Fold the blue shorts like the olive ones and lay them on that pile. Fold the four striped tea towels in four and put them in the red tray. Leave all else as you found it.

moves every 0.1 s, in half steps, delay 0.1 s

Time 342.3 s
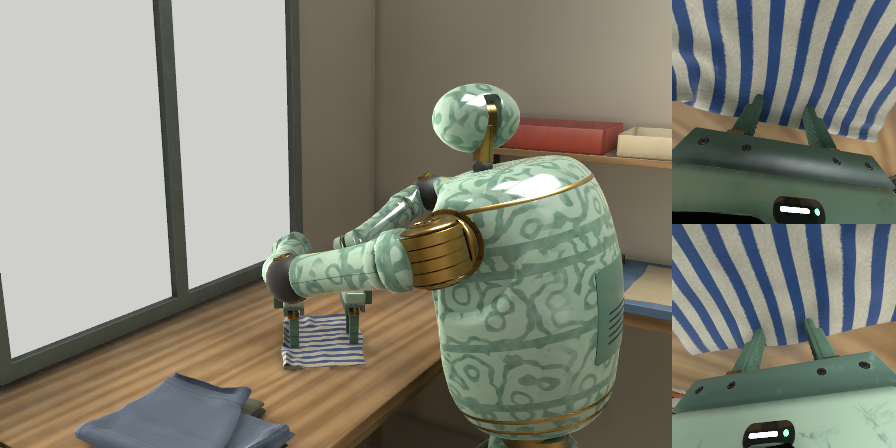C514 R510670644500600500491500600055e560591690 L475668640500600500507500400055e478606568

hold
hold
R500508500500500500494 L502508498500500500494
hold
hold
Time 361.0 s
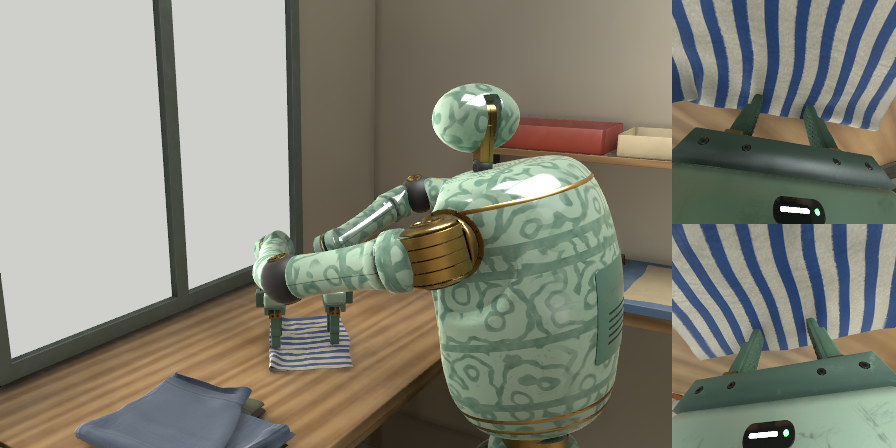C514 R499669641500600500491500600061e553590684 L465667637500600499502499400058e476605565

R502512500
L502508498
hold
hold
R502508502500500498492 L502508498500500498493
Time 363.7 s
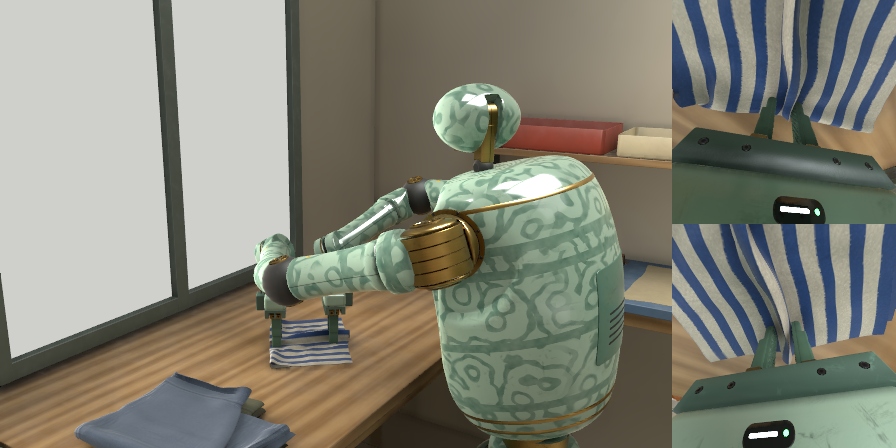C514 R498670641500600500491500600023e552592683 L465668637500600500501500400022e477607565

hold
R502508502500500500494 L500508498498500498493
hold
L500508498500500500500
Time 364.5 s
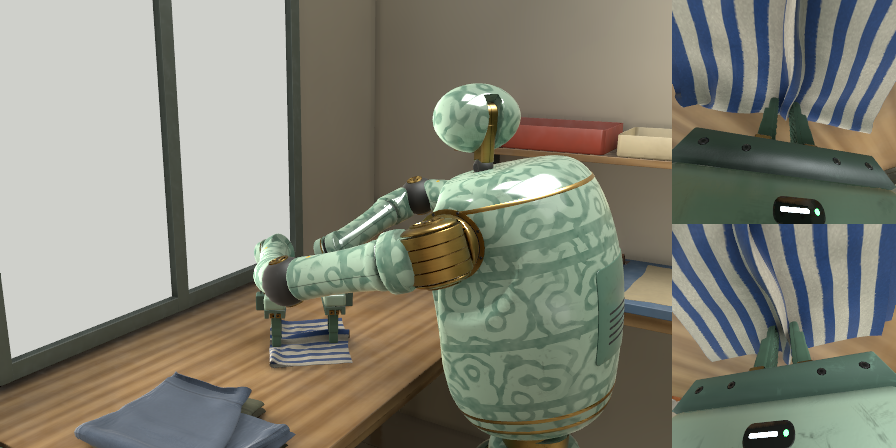C514 R498670641500600500491500600017e552592683 L465668637500600500501500400017e477607565

R502508502500500500492 L500508498498498500492
R502508500500500498495 L502508500500500500494
R502508498500500498495 L502508500500500500494
L500508500500500500495
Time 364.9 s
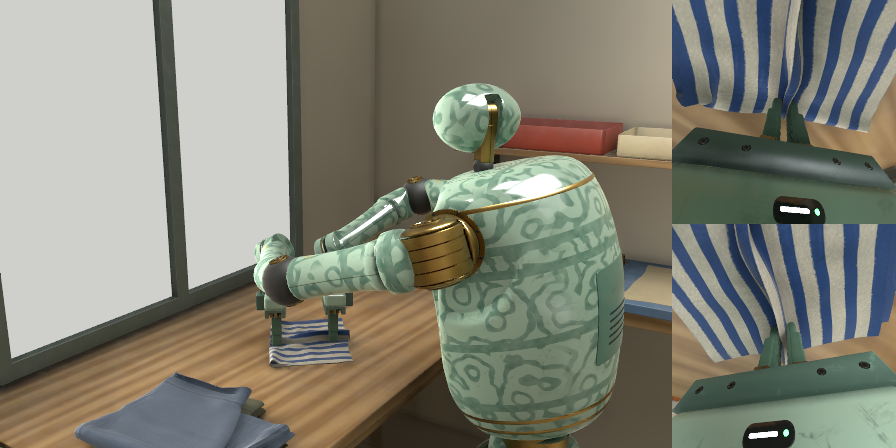C514 R498670641499600500491500600005e553592684 L465668637500600500502500400009e477607565

L500508500500500500495
hold
R502508500500500498490
hold
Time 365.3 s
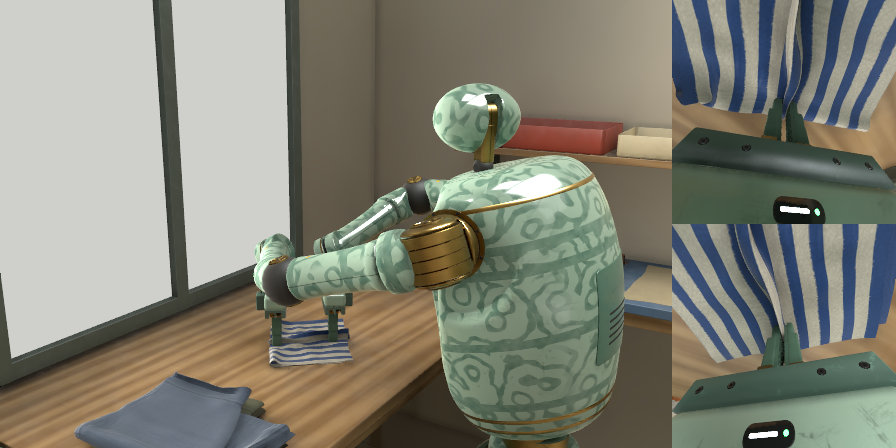C514 R498670641500600500491500600004e552592683 L465668637499600500502500400008e477607565

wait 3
R502504500 L500506500
R502502500 L500502500
R502500500 L500500500
R502496500500500500500 L500498500
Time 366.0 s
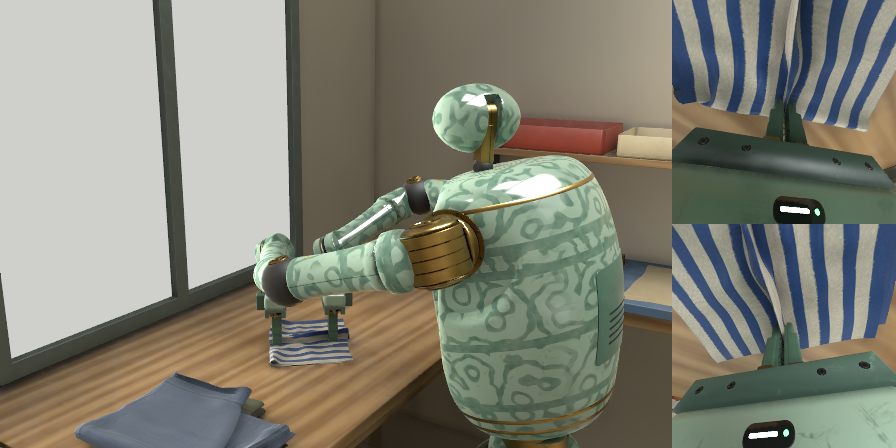C514 R498670641500600500491500600004e552592683 L466668637500600500502500400004e476607565

R502494500 L500494500
R502492500 L500492500
R502488498 L500488498500500500490
R502484498 L500484498
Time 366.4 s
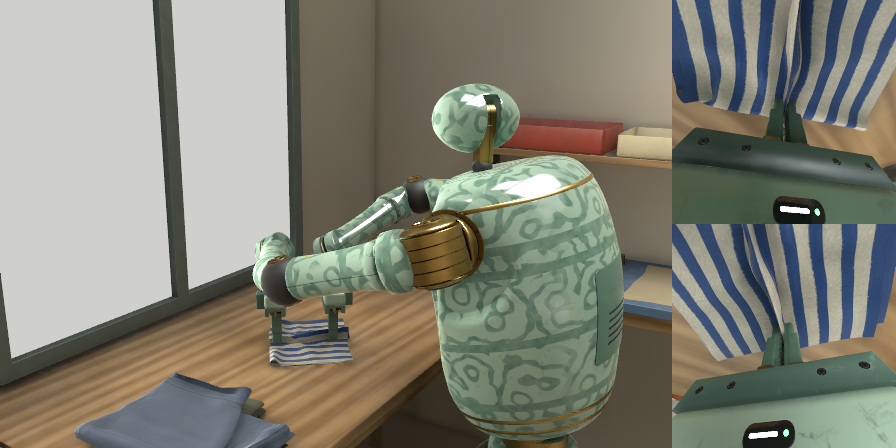C514 R499669641500600500491500600004e553591684 L466667637500600500502500400004e476606565

R500482500 L500482500
R500484500 L500484500
R502490500 L500488498
hold
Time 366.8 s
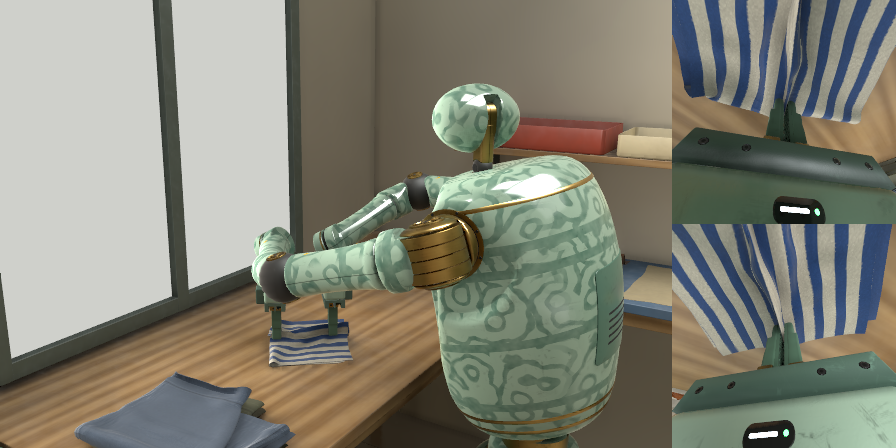C514 R498666641500600500491500600004e553589684 L466664637500600500502500400004e476604565

hold
L500500500
R502496498 L500498500
R502480498500498500500 L500480500500496500500
R500462500500496500500 L500462500500492500500
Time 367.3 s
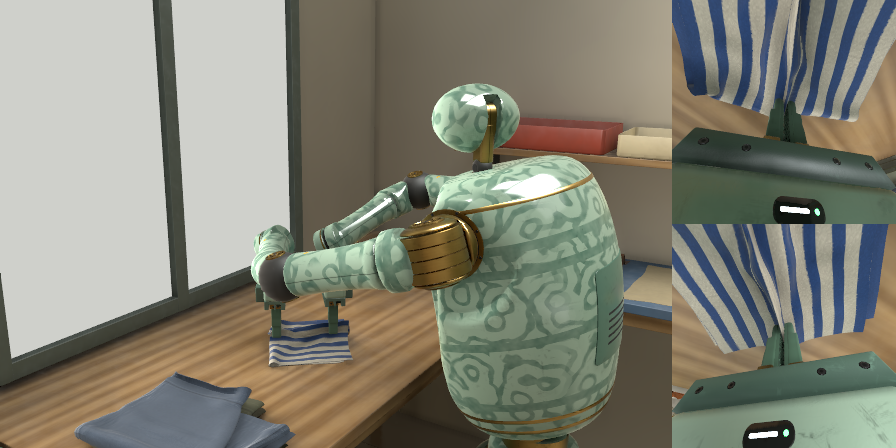C514 R499664641500600500491500600004e553588684 L466663637500600500502500400004e475604565

R500452500500496500500 L500452500500490500500
R502452498500496500500 L502452500500490500500
R502452500500496500500 L500452498498490500500
R504452500500496498500 L500450498498490500500
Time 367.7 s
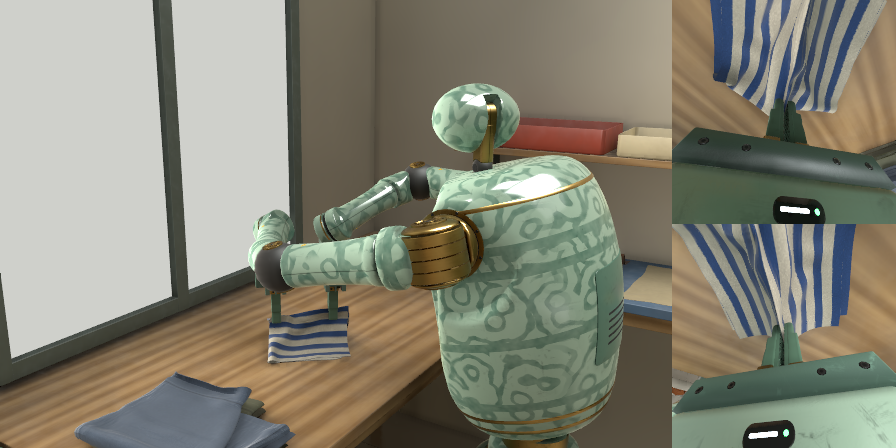C514 R498655641499600500488500599004e553583685 L466653637500600500509500400004e474599564

R508448502500496498500 L506446500500490500500
R510444504500494500500 L510442500500492500500
R512442506500494500500 L512440498500492500500
R514442506500494498500 L512440498500492500500
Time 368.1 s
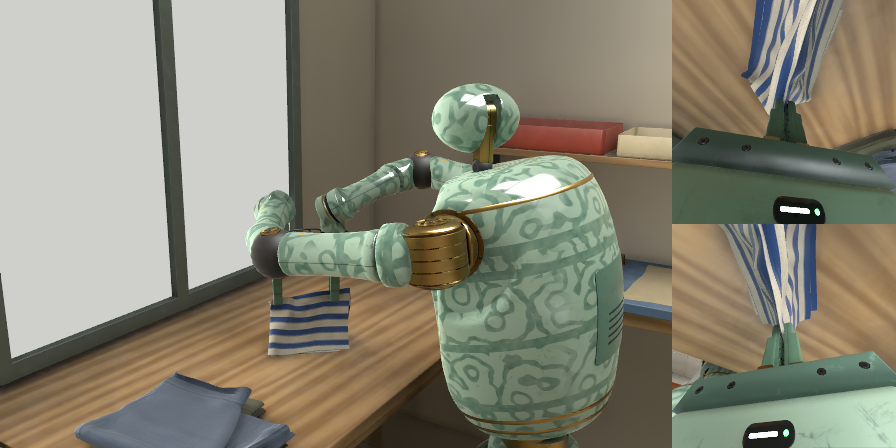C514 R500643642499600500484500599004e555576686 L467642637500600500515500401004e472593564

R514440506500494498500 L512440498500492500500
R514440508500492498500 L512440500498494500500
R514440508502492500500 L512440500498494500500
R512444506502494500500 L512444498500494500500
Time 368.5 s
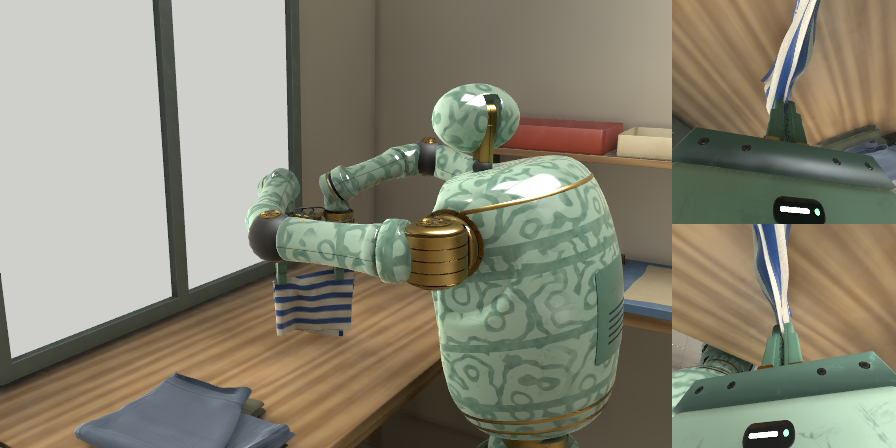C514 R502631643500600500480500598004e558568688 L470630637501600500520500402004e471585565

R508464502 L508462498
R504488500 L502486498500498502500
hold
hold
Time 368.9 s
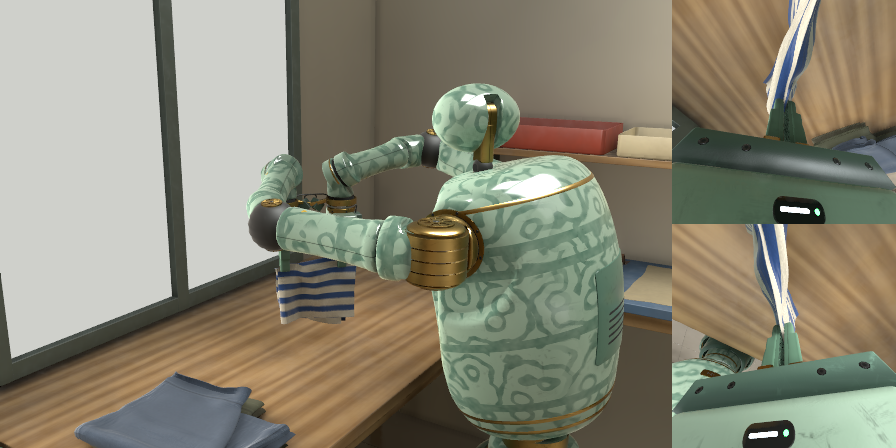C514 R503625644500600500478500597004e560563688 L471623637500600500522500402004e471579565

hold
hold
R502496500 L500494498
R502486498e504482496 L500484498e506480500
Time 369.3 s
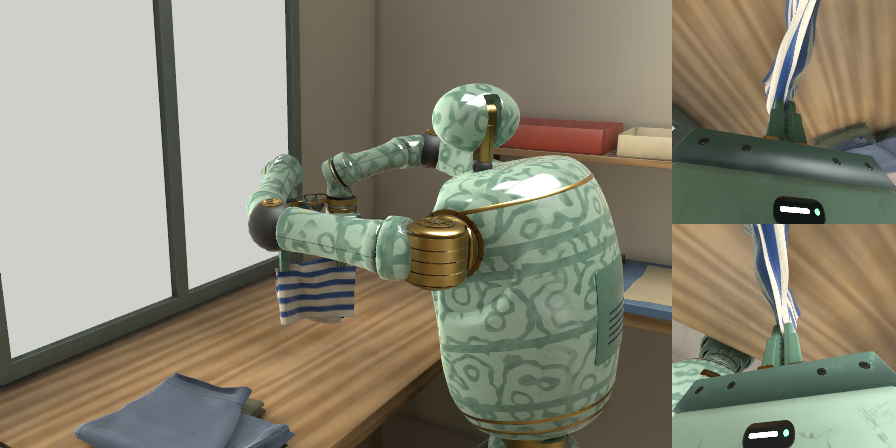C514 R503625644500600500478500597004e560563688 L471623637500600500522500402004e471579565

R504472498e508466490 L500470498e512466500
R504458498e510454488 L502458498e518458499
R504450498e512450486 L502450498e520454499
R502446498e512446486 L498446498e520452501
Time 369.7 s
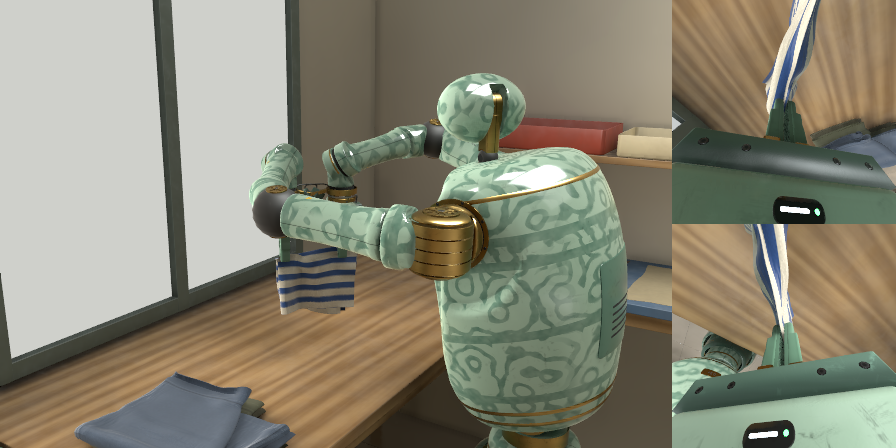C514 R504618644500600500478500597004e562557686 L472616636500600500522500402004e474573564

R502452500500500500500e510452488 L498450498e520456501
R502458500e510458488 L500456498500498502500e520460501
R500462500e508460488 L500460500e520462501
R500458500e508458488 L498458500e520462503
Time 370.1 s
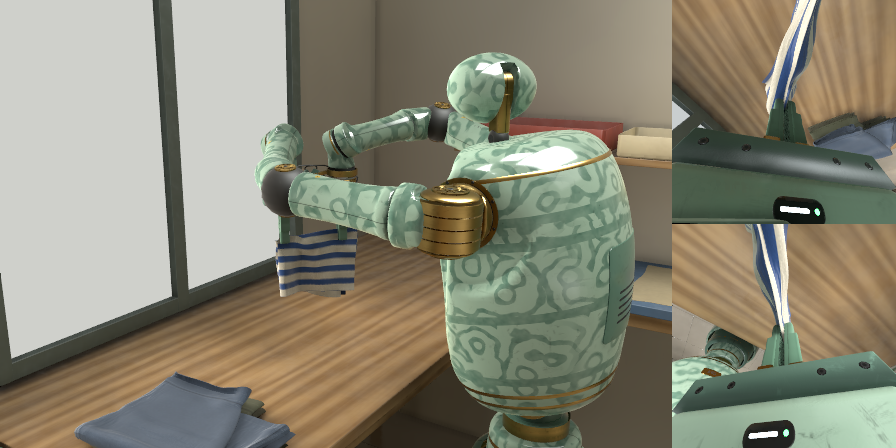C514 R504607644499600500478500597004e564546683 L472606636500600500523500403004e478563565

R502460500e508460488 L498460500e520462503
R502458500e508460488 L498458500e520460503
R500460500e506460488 L500458498e518462503
R500464500e506464490 L500462498e518466503
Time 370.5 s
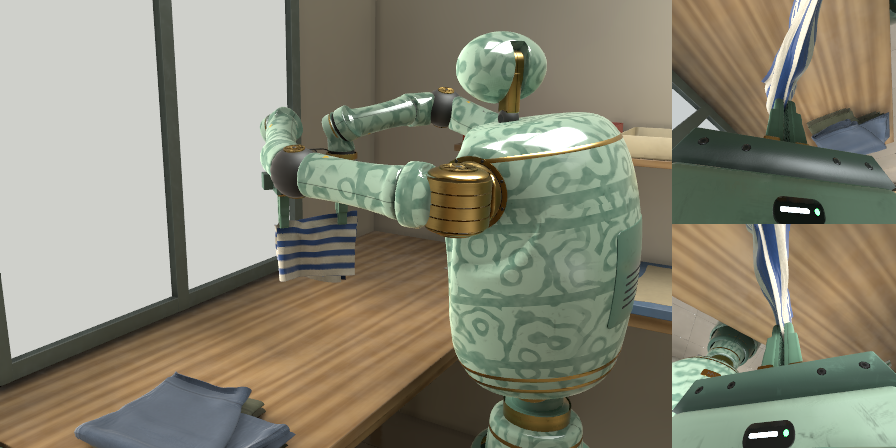C514 R504598644499600500478500597004e566537681 L471597637500600500523500403004e482555565

R502462500e506464490 L498462498e520464505
R502460500e506460490 L498458500e522462505
R500458500e506458488 L498456500e522460507
R500462500e504462490 L498462500e522464507
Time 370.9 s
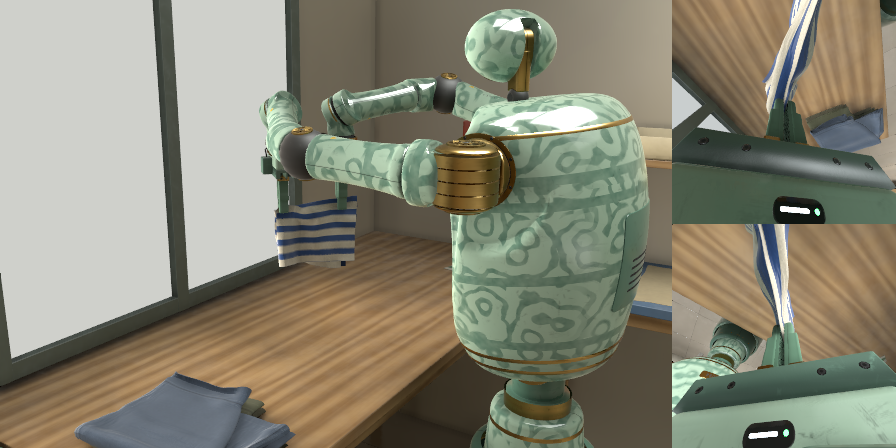C514 R504590644499600500478500597004e567529679 L471588637500600500523500403004e486547566

R500474500e502470492 L498472500500500500500e520472507
R500488500 L498486500e512486506
Le504500504
R502502502500500498500
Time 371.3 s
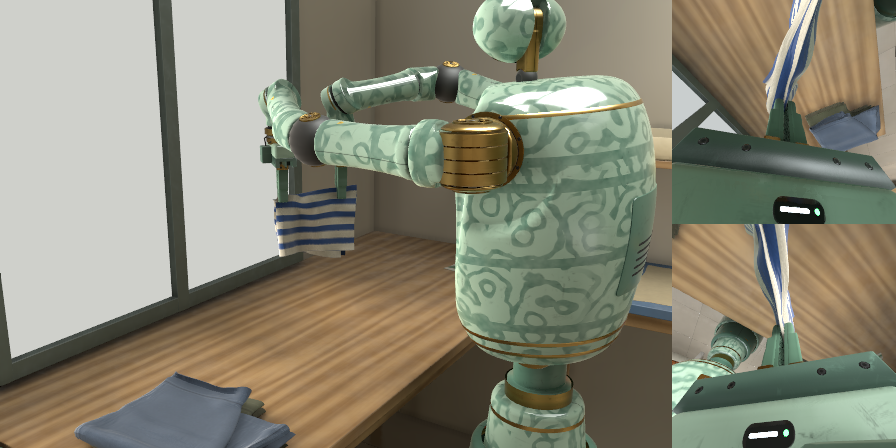C514 R503585644499600500478500597004e568522677 L471583637500600500522500403004e490541568

hold
hold
hold
L500498498
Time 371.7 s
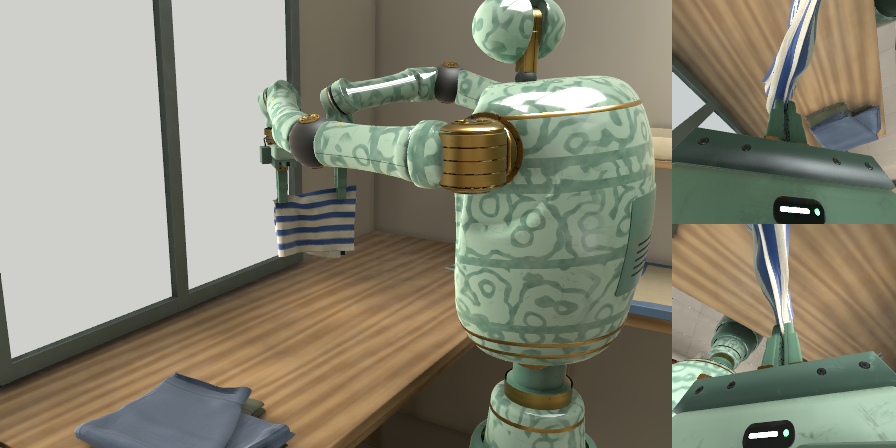C514 R503585644500600500478500597004e568522677 L471584637500600500522500403004e491542568

hold
hold
R502500498
hold
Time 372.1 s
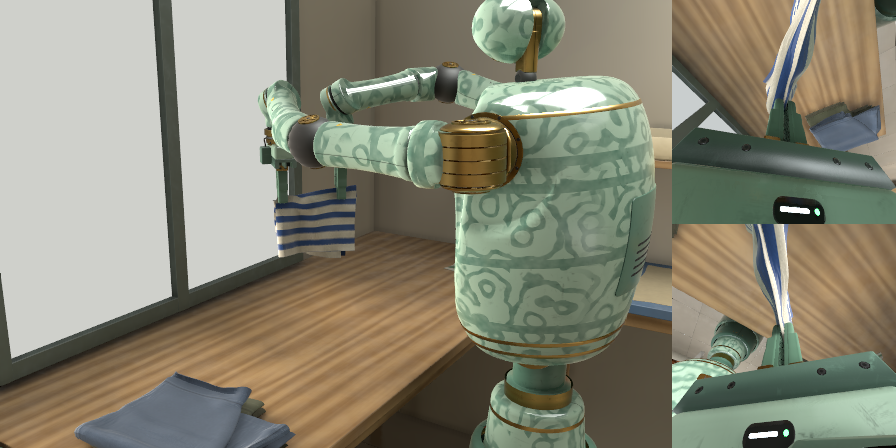C514 R503585644500600500478500597004e568522677 L471584637500600500522500403004e490542568

hold
hold
hold
hold
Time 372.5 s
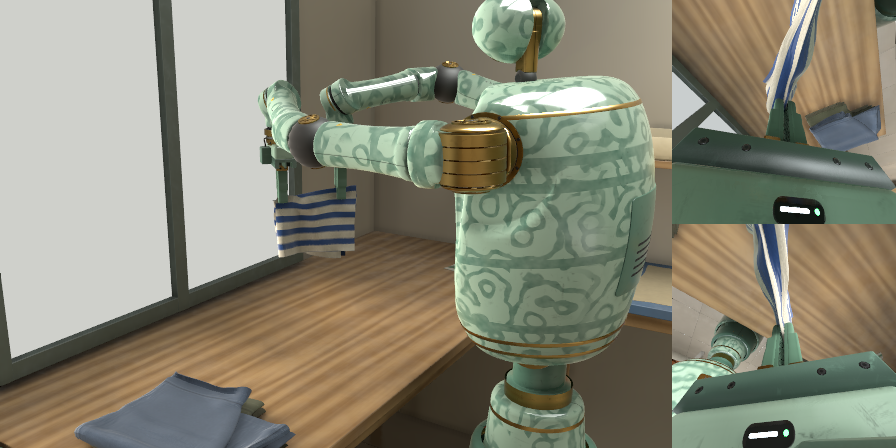C514 R503585644500600500478500597004e567522677 L471584637500600500522500403004e490542568

hold
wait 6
R495472482504494504500 L495468474502494504500
R487444462508490506500 L490440450506490508500
R484430449510488506500 L486426434510486508500
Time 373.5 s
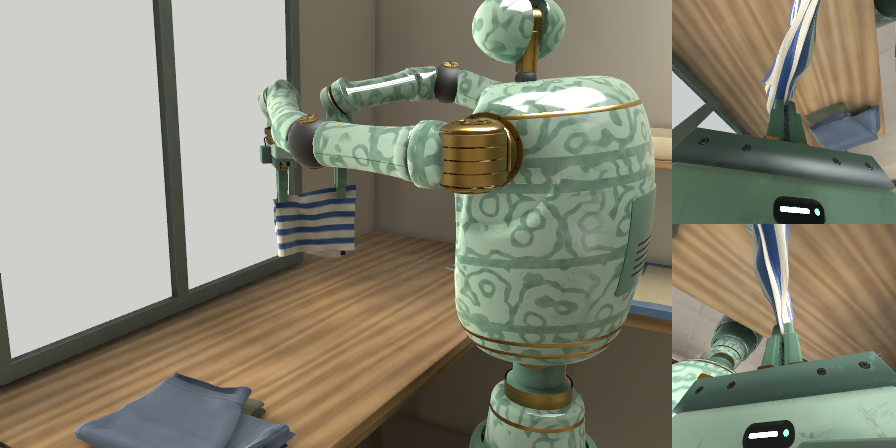C514 R503583643499600501476499597004e567521676 L471582635499600501524501403004e489541565

R484432447510488506500 L488428434510486506500
R484432453510486508500 L488430438508488506500
R484432455510486508500 L488428438508488508500
R482432455510488508500 L488428436508486508500
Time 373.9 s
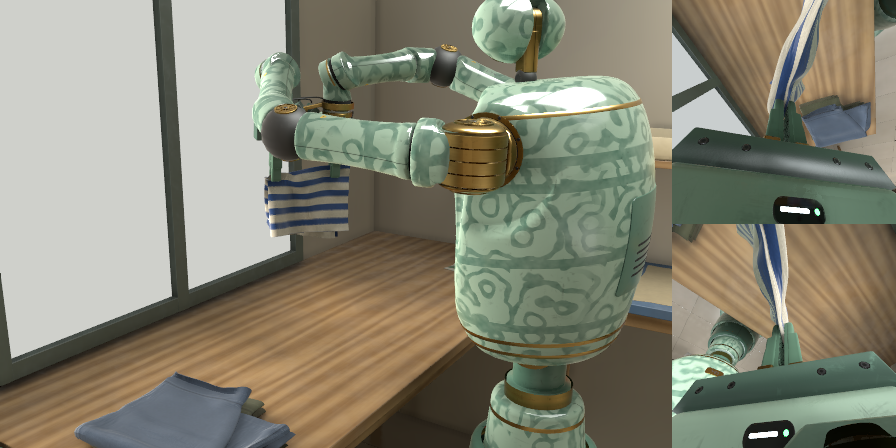C514 R499569633494599508468491594004e563512668 L468567622493599508532510406004e479535549

R482430451510488508500 L488428436508486508500
R482430451510486508500 L488428436508486508500
R484430453510486508500 L488428436508486508500
R482432453508488508500 L488428436508486508500
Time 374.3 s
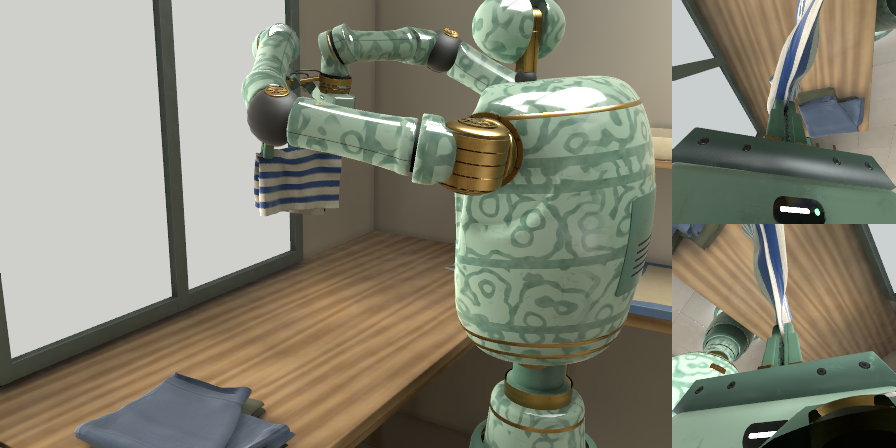C514 R495554623487598514460482590004e560503657 L465552609487598514540518410004e476526535

R482430453510488508500 L488426436508486508500
R482430453510486508500 L488428438508488508500
R484436455510488508500 L488434442508488508500
R491458470 L493456460
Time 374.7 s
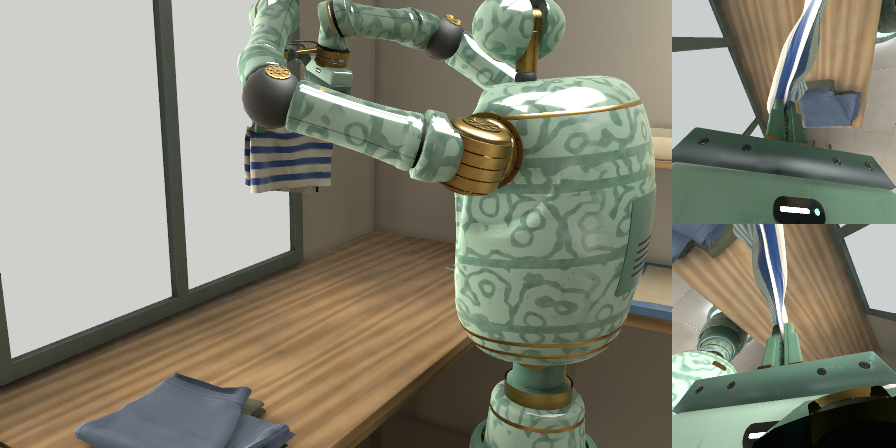C514 R491540613480596519453474584004e559496646 L462538597480596519547526416004e476518522

R498484490502498502500 L497482484502496502500
hold
hold
hold
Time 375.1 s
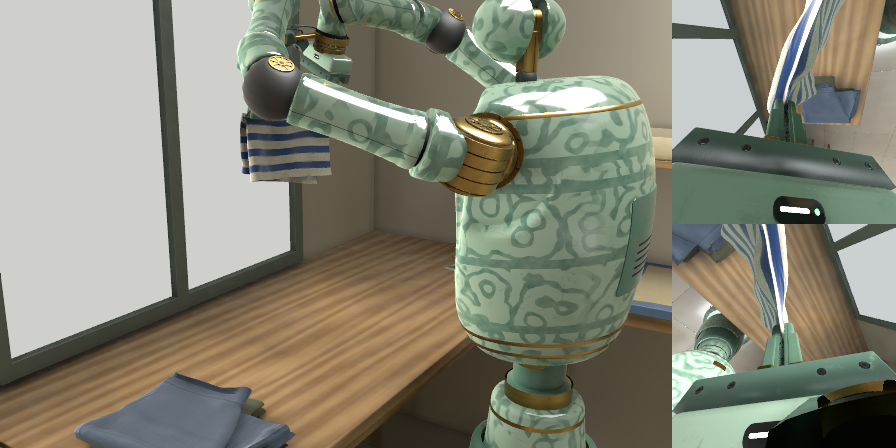C514 R490534609478595521451471582004e558494641 L461532592478595521549529418004e477515517

B501498495
B503492482
B505484466
B507477450
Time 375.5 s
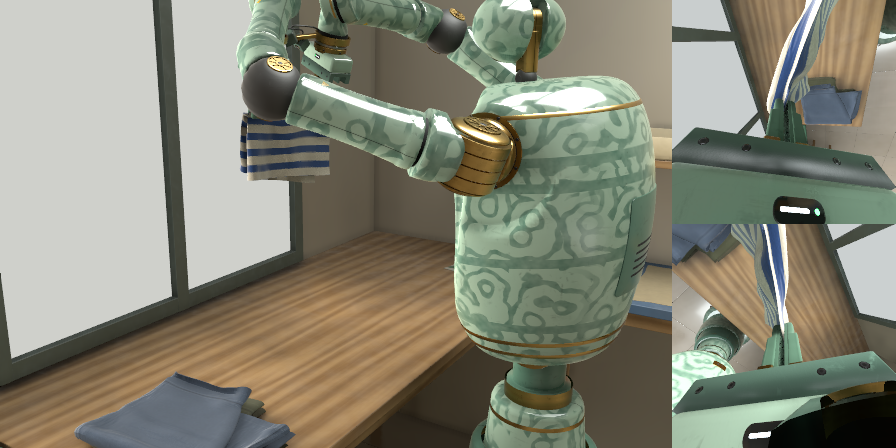C514 R491534611478595522452470583004e560494643 L462532595478595522547530417004e476515521

L504498506 B508471438
B509468432
B509468432
B509470435
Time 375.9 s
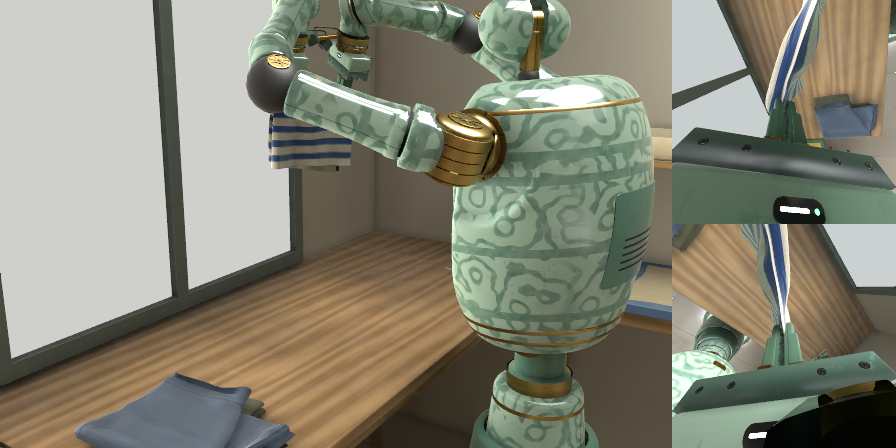C514 R505535641482595524467471590004e579494659 L474532629482595525533529410004e475515553

B508474444
B506481459
B503489475
B502495488
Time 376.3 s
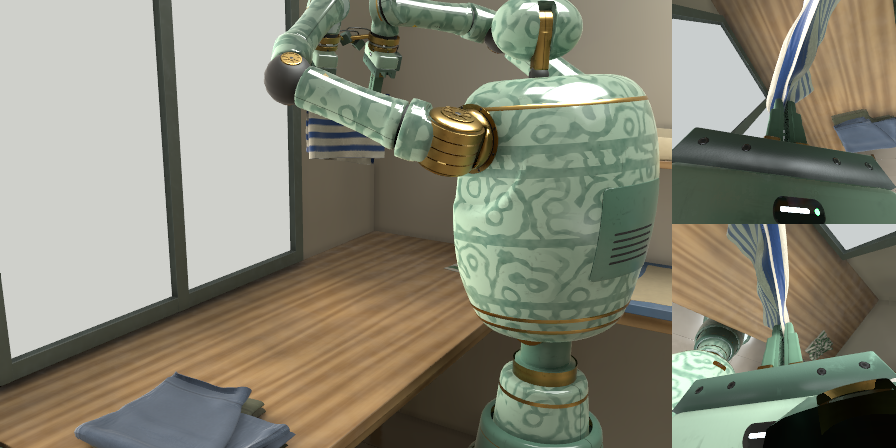C514 R523535666486595527482471594004e599494672 L491532660486595527518529406004e479515584

B504495487
B509490473
B514483455
B518478442
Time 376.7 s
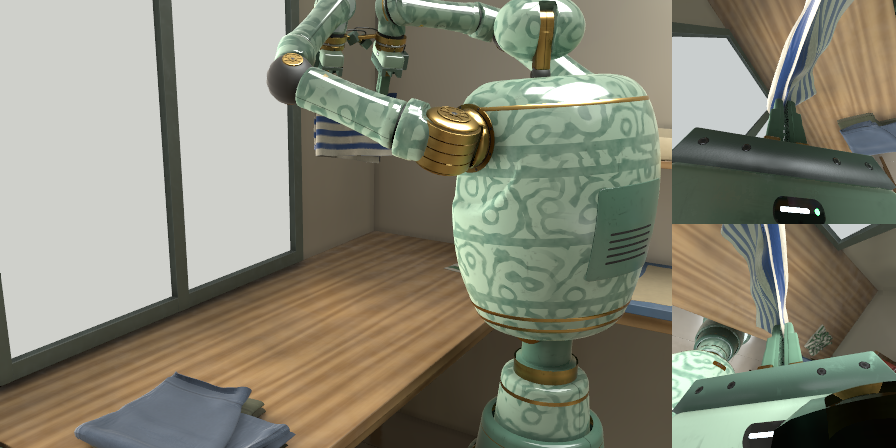C514 R528534672488595528487470595004e605494675 L495532667488595529513530405004e481515594

B520474434
B520473432
B519475434
B517478441
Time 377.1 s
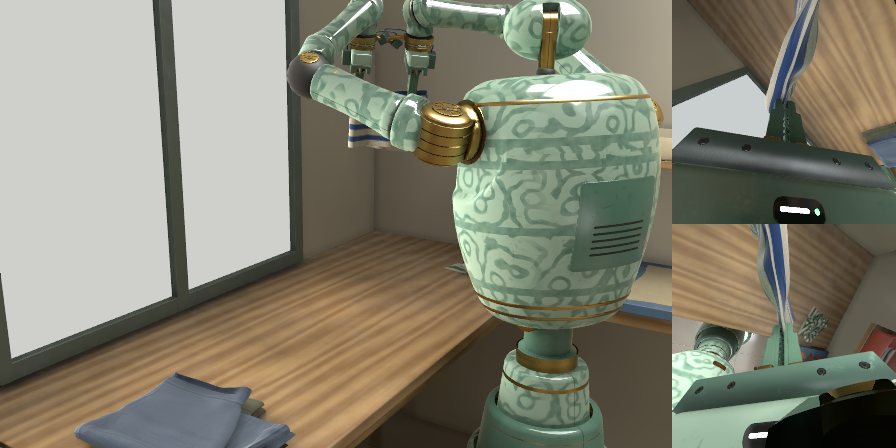C514 R551535699493595529505471596004e626494686 L518532700493595530495529405004e489515629

B514482452
B510487468
B505494485
B503498492
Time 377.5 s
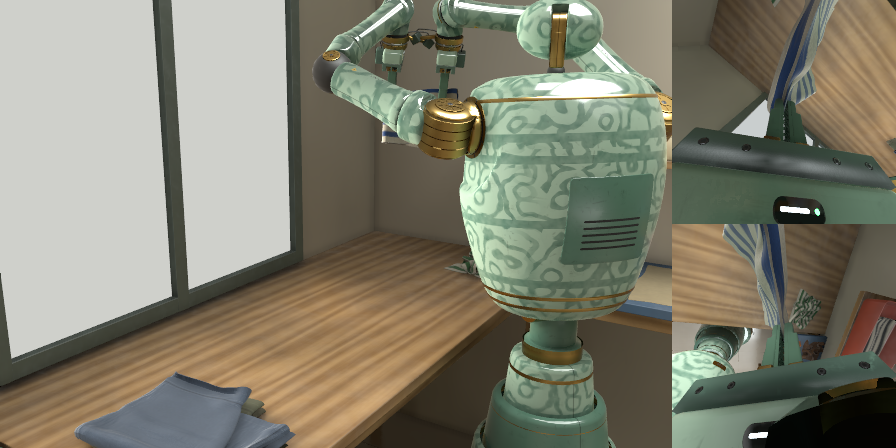C514 R571535715497595530519471594004e643494692 L539532722497595530481529406004e500515655

B506497486
B511494474
B516491463
B519489455
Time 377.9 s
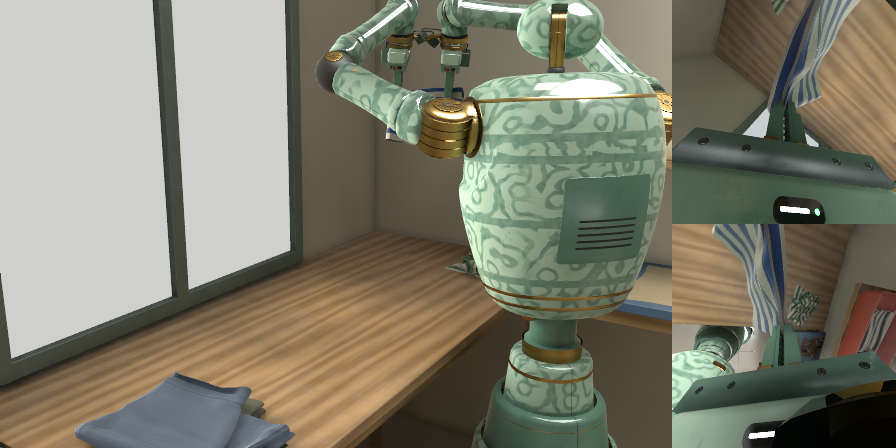C514 R576534718499595531523470593004e648494693 L544532726499595531477530407004e503515663

B521487449
B522487446
B523487445
B523487447
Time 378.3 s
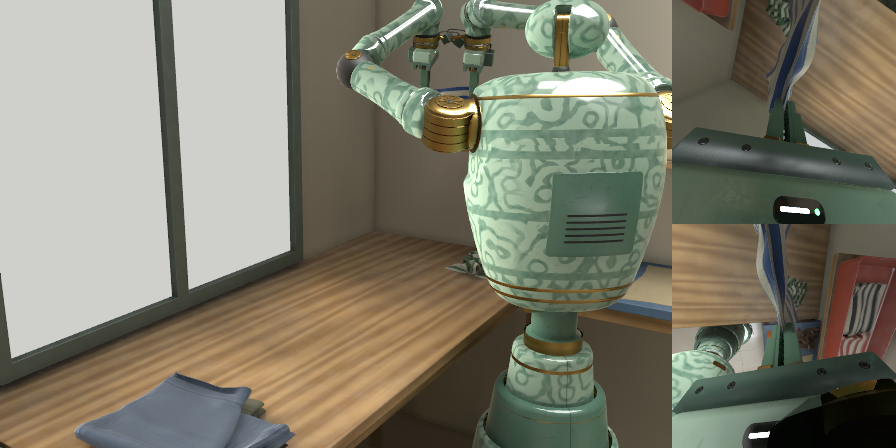C514 R596534734503595530536471589004e663494698 L566532746504595530464530412004e515515689

B521487451
B517490458
B514492467
B510495478
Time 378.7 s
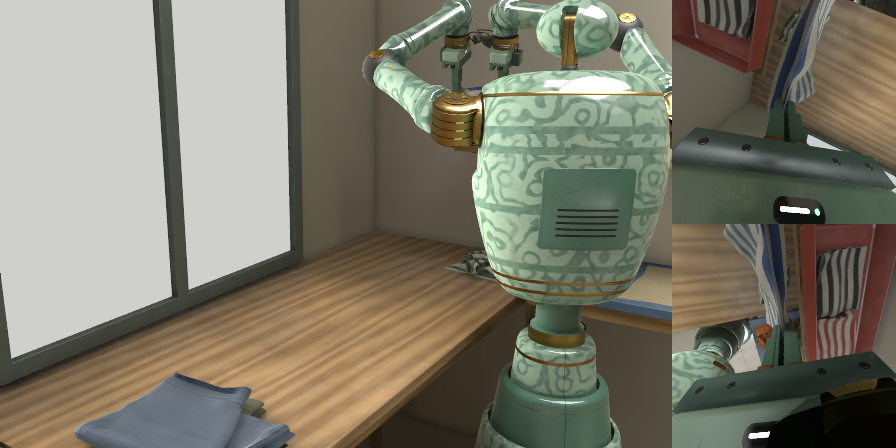C514 R619535746507595529548471583004e679494700 L590533762508595529451529418004e531515712

B504497490
hold
hold
hold
